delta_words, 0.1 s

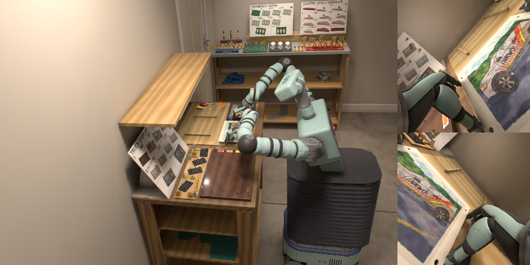R 145 1059 1807, -1 100 0, -97 -1 22, 60, tips 11 -10 103, 12 89 104, 5 37 62. L 92 1059 1571, -1 100 0, 98 1 -22, 61, tips 11 10 103, 11 -89 104, 5 -37 62. Base. Camera 1085, -5 53 85, 100 10 0

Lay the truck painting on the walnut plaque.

R left 1 near 2 tipaway 0t504499500i502500501m500500500 L right 1 away 2 tipaway 0 close 1t503500500i502500501m500500500 B500500500
